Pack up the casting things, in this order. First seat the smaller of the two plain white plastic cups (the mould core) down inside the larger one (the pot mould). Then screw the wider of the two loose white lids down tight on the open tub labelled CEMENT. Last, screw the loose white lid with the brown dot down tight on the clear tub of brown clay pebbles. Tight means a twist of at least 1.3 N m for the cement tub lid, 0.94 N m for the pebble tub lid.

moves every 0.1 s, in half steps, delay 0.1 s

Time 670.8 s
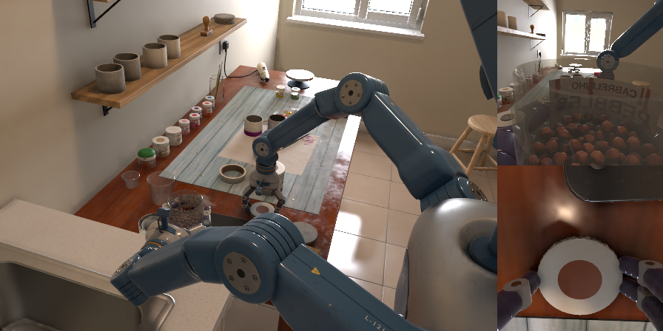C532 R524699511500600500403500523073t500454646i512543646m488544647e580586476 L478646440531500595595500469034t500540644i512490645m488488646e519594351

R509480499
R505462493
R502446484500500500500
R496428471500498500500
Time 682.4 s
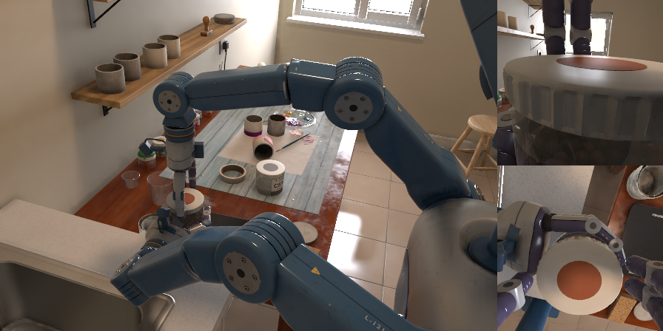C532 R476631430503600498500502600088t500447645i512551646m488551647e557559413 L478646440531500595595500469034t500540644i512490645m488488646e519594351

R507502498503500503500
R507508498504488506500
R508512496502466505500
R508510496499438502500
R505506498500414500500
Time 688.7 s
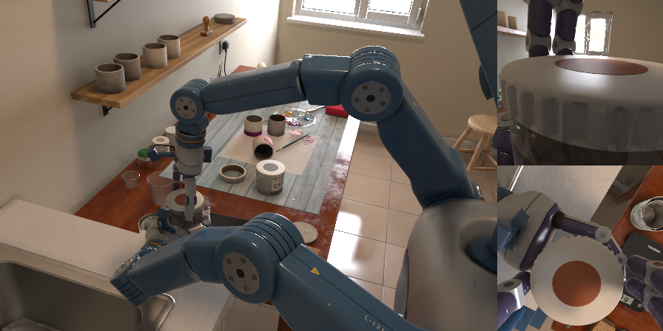C532 R476633430487599497473499596088t500447645i512552647m488552646e564553411 L478646440531500595595500469032t500538643i512490645m488488646e519594351

R507496498490500535500
R507498498488500532500
R505498498490500528500
R505498498493500525500 Lt500481498m500523490
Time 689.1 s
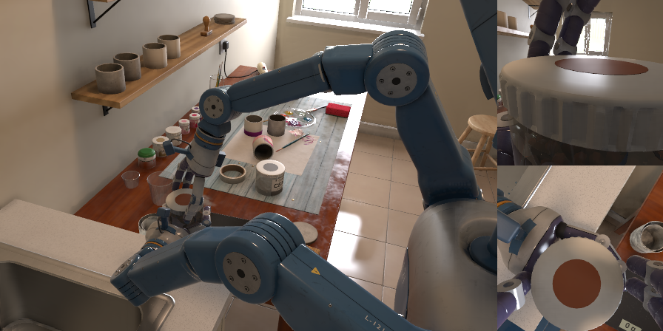C532 R476633430464593490472500596087t500447645i512552647m488552646e573547412 L478646440531500595595500469032t500538643i512490645m488488646e518594351

R505498498496500518500
R505496498496500511500
hold
hold
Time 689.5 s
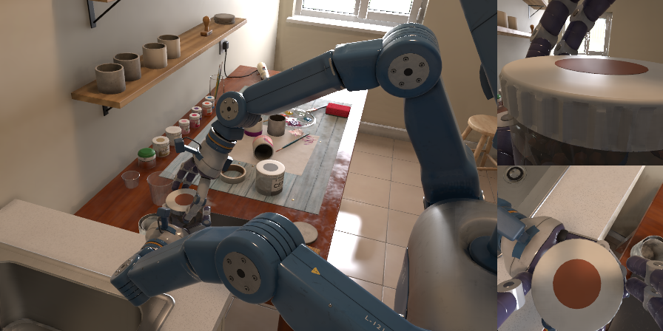C532 R475633430452587486473500596087t500447645i512552647m488552646e577544414 L478646440531500595595500469032t500538643i512490645m488489645e519594351

hold
R504502495t500507500i500495500m500493500
R505504493502500501500t500513500i500489500m500487500
Ri500489500m500488500
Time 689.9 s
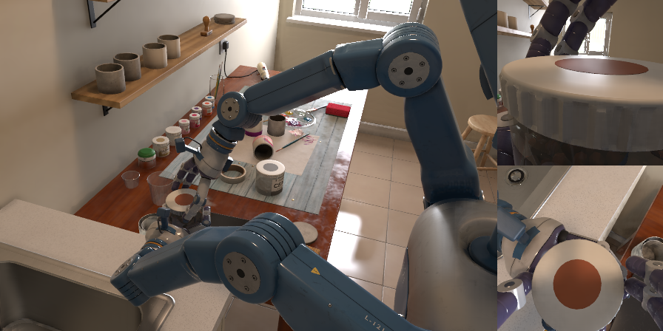C532 R475633430452587486473500596082t500450645i512549647m488548646e577544414 L478646440531500595595500469032t500538643i512490645m488489645e519594351

Rt500497500i500488500m500488500
Rt500500501i500498500m500497500
Rt500511499i500492499m500490499
Rt500524497i500487498m500486498 Lm500521492
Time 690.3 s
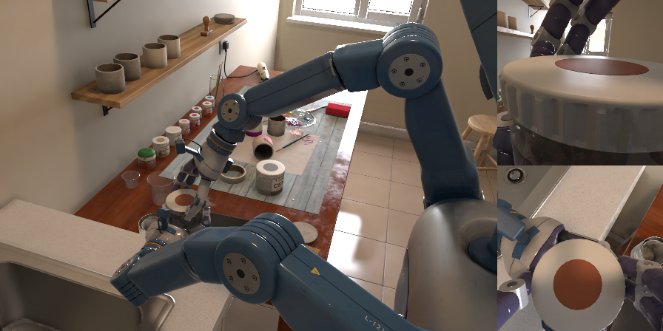C532 R475633430452587487473500596075t500451646i512542647m488542647e577544413 L478646440531500595595500469032t500538643i512490645m488489645e518594351

Rt500526497i500484498m500483498
Rt500527496i500481497m500479497
Rt500527496i500480497m500478497
Lt500485499i500514495m500516494
Lt500495500i500505499m500506499
Lt500501500i500499500m500499500
Lt500503500i500497500m500498500
Lt500504500i500497499m500497499
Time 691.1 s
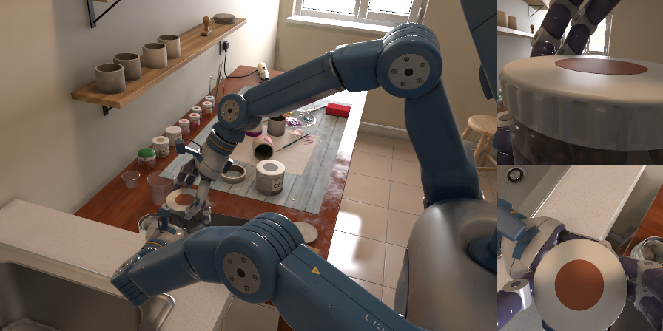C532 R475633430452587487473500596071t500454645i512542647m488542646e577544413 L478646440531500595595500469036t500540644i512488645m488486646e519594351

Lt500515501i500473501m500473500
Lt500531500i500455499m500455498
Lt500533499i500460501m500458499
Lt500521498m500477499
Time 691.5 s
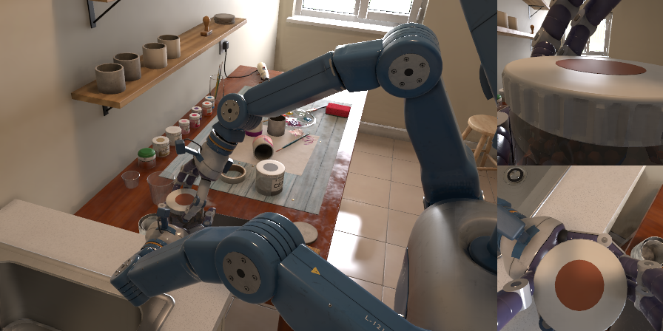C532 R475634430452587487473500596071t500454645i512542647m488542647e577544413 L478646440531500595595500469074t500556645i512466647m488465647e519594351

Lt500509498i500492500m500494500
hold
Lt500500501
Lt500499501
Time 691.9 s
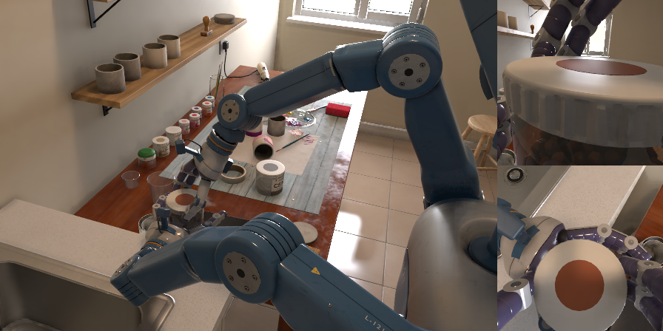C532 R475634430452587487473500596071t500454645i512542647m488542647e577544413 L478646440531500595595500469118t500578643i512443647m488442646e519594351

Lt500497501
Lt500496501
Lt500496501
Lt500497501
Lt500497501
R505498498 Lt500497501
R506498502
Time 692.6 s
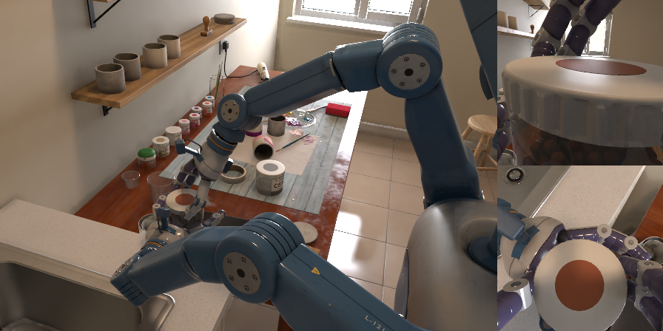C532 R475634430452587487473499596071t500454645i512542647m488542647e577544413 L478646440531500595595500469113t500573645i512443647m488443646e519594351

R507498509 Lt500498501
R512498519 Lt500498501
R514498531 Lt500498501
R521498548500504500500 Lt500496500
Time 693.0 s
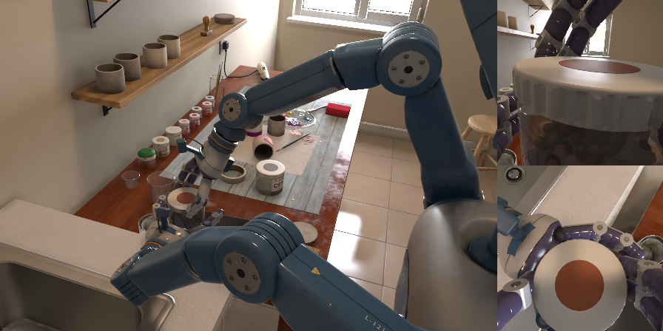C532 R476634432452587487473500596071t500454645i512542647m488542647e577544415 L478645440531500595595500469110t500570646i512443647m488443646e519594351

R524500562500508500500 Lt500494499
R529502577500512500500 Lt500492499
R530506588500516500500 Lt500492499
R529512596502524501500
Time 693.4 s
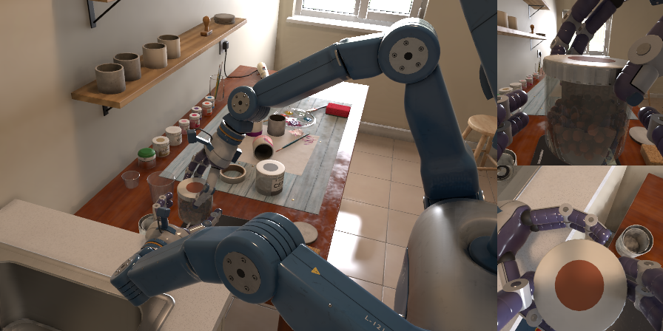C532 R480634445451586488477500597071t500454645i512542647m488542647e582544428 L478646440531500595595500469104t500564646i512443647m488443646e519594351

R528518599503532499500 Lt500497500
R523526596501536498500
R519530594501538498500
R517534593501540498500
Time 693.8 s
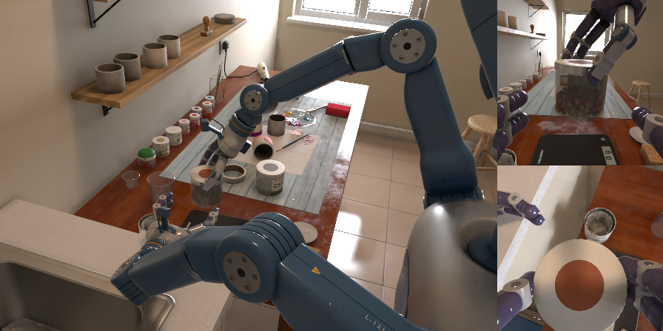C532 R485638464450586497496501600071t500454645i512542647m488542647e587548444 L478646440531500595595500469099t500558645i512443647m488443646e519594351

R515534593503542499500
R518536592503542499500
R517536593503542499500
R518536592501542498500
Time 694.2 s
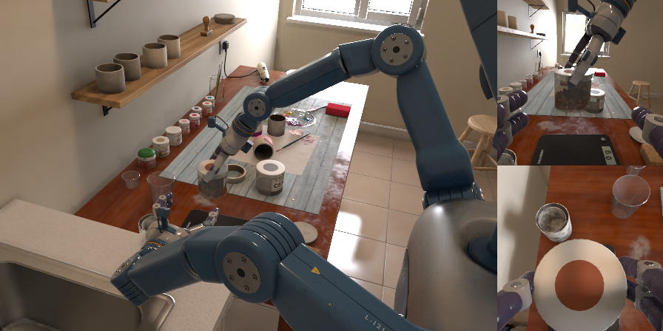C532 R487646484451587510524502597071t500454645i512542647m488542647e587554455 L478646440531500595595500469098t500558645i512443647m488443646e519594351

R516538591501542498500
R515538588502542501500
R515540586502540501500
R515548580503536499500
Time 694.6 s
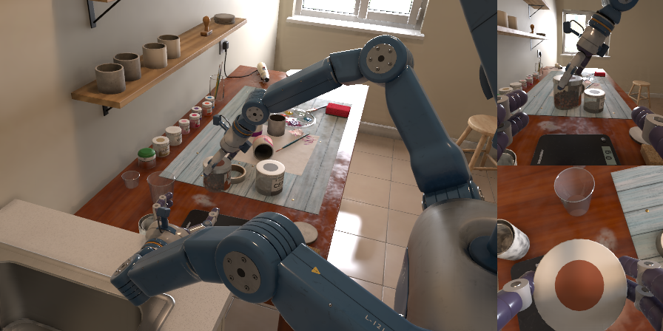C532 R489654503456587522550503587071t500454645i512542647m488542647e584562462 L478646440531500595595500469098t500558645i512443647m488443646e519594351

R513560571503530499500
R507574556503524499500
R506584543502518501500
R504582529502510501500
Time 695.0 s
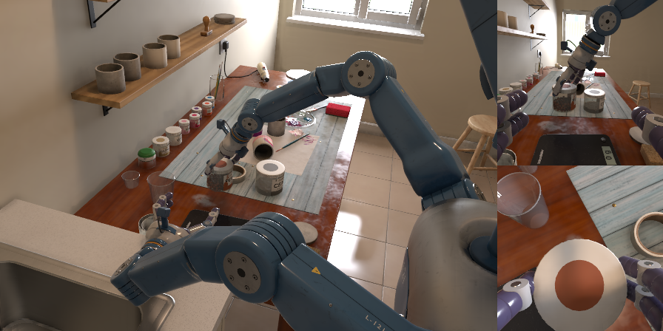C532 R490667518462587531567502574071t500454645i512542647m488542647e577572467 L478646440531500595595500469098t500558645i512443647m488443646e519594351

R504572518502506501500
R505552508
R508534501
R510518497
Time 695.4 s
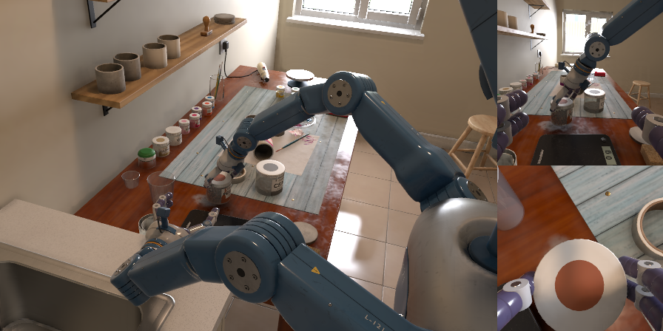C532 R489683524464587533571503571071t500454645i512542647m488542647e570583468 L478646440531500595595500469098t500558645i512443647m488443646e519594351

R510508495500502500500
R510502495
hold
hold
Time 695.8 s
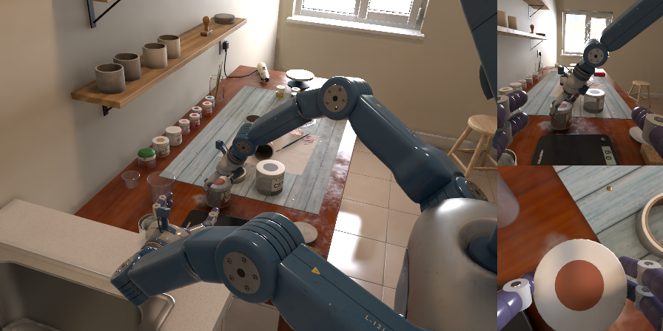C532 R488686524464587533571503571071t500454645i512542647m488542647e568585468 L478646440531500595595500469098t500558645i512443647m488443646e519594351

hold
hold
L507498498
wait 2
L507496498
hold
Rt500520498i500485499m500483498
Rt500507500i500495500m500494500
Rt500499500i500501500m500501500
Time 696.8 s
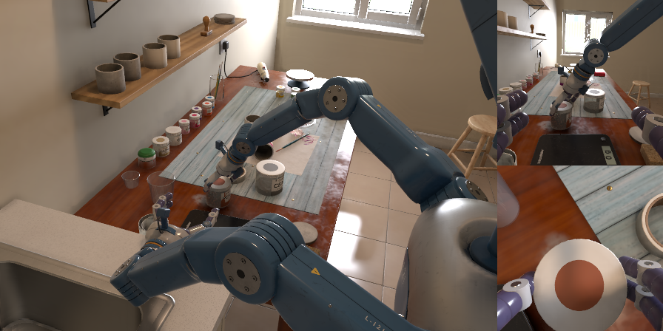C532 R488686524464587533571503571072t500454645i512542647m488542647e568585468 L478646440531500595595500469098t500558645i512443647m488443646e518594351

Rt500497500i500503500m500503500
R511498498t500495500i500505500m500505500
Rt500490500i500512500m500512500
Ri500510500m500510500
Rt500497500i500506500
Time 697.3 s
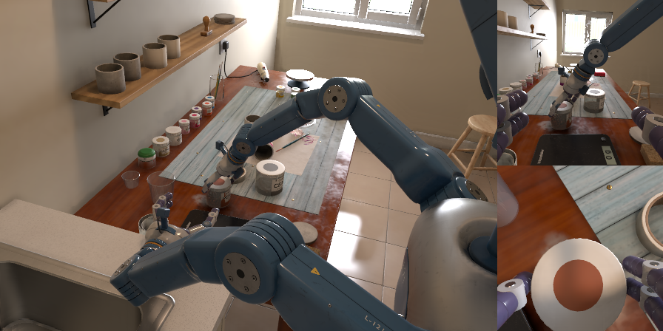C532 R488686524464587533571503571088t500446646i512550647m488550647e568585468 L478646440531500595595500469098t500558645i512443647m488443646e518594351

Rm500502500
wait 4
R512488496
R513478494
R519462490
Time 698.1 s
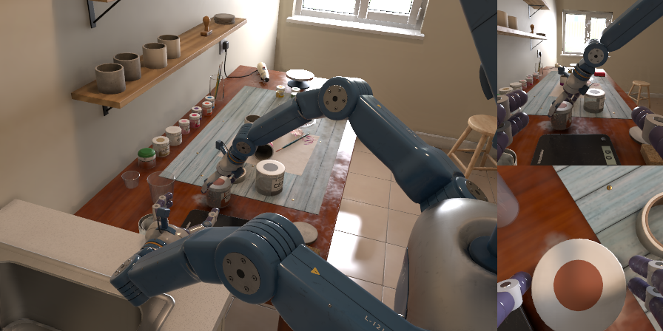C532 R488685524464587533571503571093t500445645i512554647m488554647e569584468 L478646440531500595595500469098t500558645i512443647m488443646e518594351

R524450486
R534434478
R540428472
R543430471
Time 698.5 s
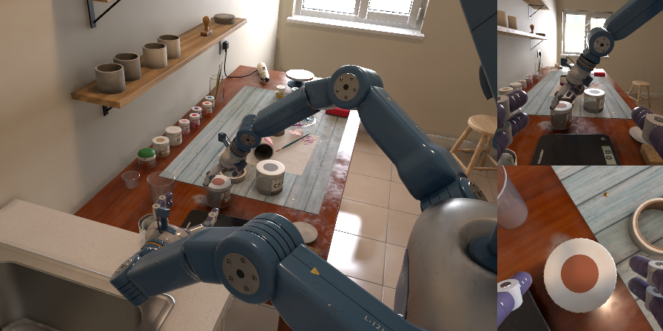C532 R491676521463587533571503571093t500445645i512554647m488554647e574577468 L478646440531500595595500469098t500558645i512443647m488443646e518594351

R543440471
R536458477501502498500
R527472484
R518486492
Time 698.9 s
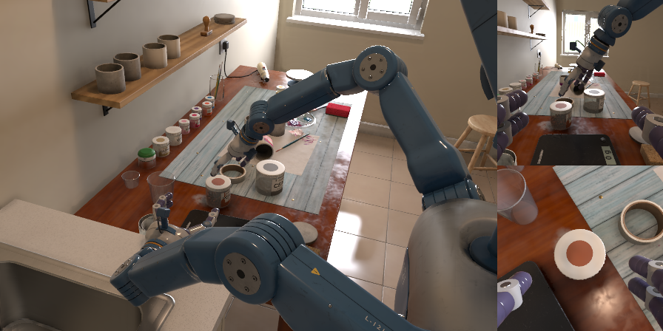C532 R497664516463587533571503570093t500445645i512554647m488554647e585568468 L478646440531500595595500469098t500558645i512443647m488443646e518594351

hold
hold
R511500498
hold
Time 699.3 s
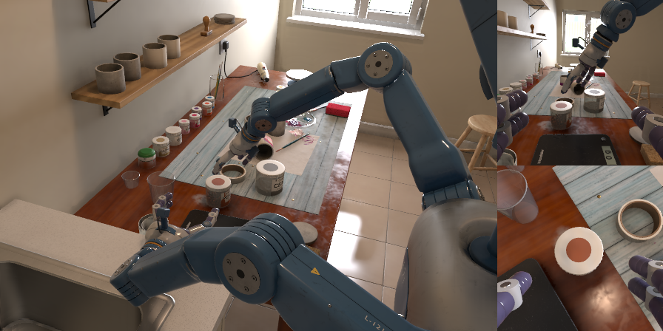C532 R498662515464587533571503570093t500445645i512554647m488554647e587567468 L477646440531500595595500469098t500558645i512443647m488443646e518594351

hold
hold
hold
hold
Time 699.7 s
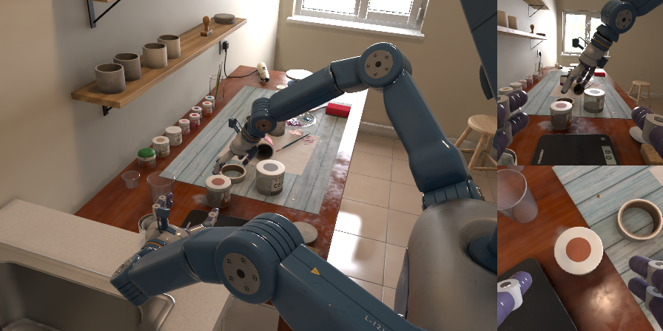C532 R498662515464587533571503570093t500445645i512554647m488554647e587567468 L478646440531500595595500469098t500558645i512443647m488443646e518594351

hold
hold
hold
hold
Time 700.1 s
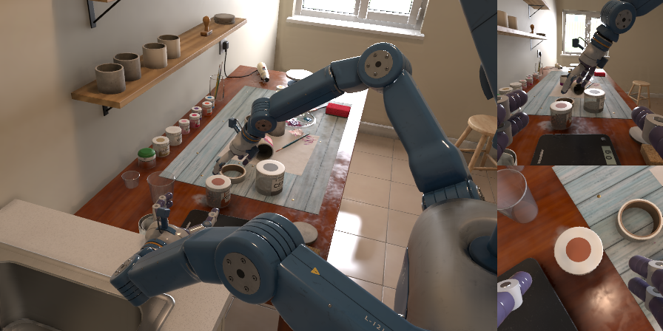C532 R498662515464587533571503570093t500445645i512554647m488554647e587567468 L478646440531500595595500469098t500558645i512443647m488443646e518594351

done
